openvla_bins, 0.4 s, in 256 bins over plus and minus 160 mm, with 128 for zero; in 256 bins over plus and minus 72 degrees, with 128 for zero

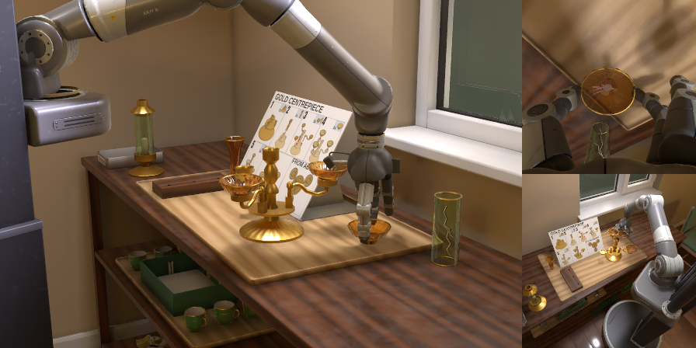R 240 109 1630, 2 97 26, 30 -25 92, 89, tips 0 -60 176, 30 108 170, 0 52 178, -30 106 171. Base. Camera 1374, -1 -97 -26

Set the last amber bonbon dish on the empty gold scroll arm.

111 59 119 127 145 132 124 128 128 128 128 126 129 128 128 128 128 124 130 128 128 128
